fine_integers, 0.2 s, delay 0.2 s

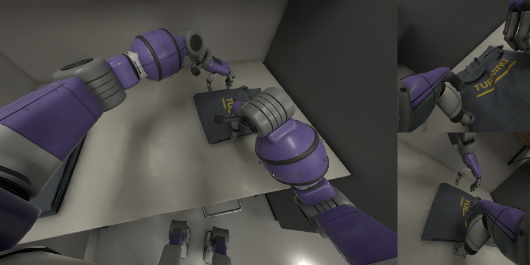R 446 -69 893, 0 0 -100, 100 1 0, 65, tips 15 7 124, 21 87 125, 4 87 125, -13 88 122. L 654 -6 893, 15 -5 -99, -32 94 -10, 65, tips 15 -7 124, 21 -87 125, 4 -87 125, -13 -88 122. Base. Head 9 57. Camera 163 10 1274, 53 8 -84, 15 -99 0
44595,-6938,89318,-22067,-22281,7,6529,1463,685,12420,2131,8721,12515,386,8706,12496,-1277,8777,12163,65373,-577,89261,-4942,29601,-1125,6512,1458,-685,12399,2135,-8708,12529,355,-8687,12521,-1261,-8763,12150,0,0,0,1504,10004

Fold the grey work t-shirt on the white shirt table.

45485,-2114,88112,-24553,-19572,-112,7021,1463,514,12420,2130,8887,12514,385,8969,12495,-1277,8964,12162,65765,4663,87968,-5236,30583,-292,6939,1458,-511,12398,2134,-8827,12528,356,-8797,12523,-1260,-8883,12150,17,1,1,1500,10001
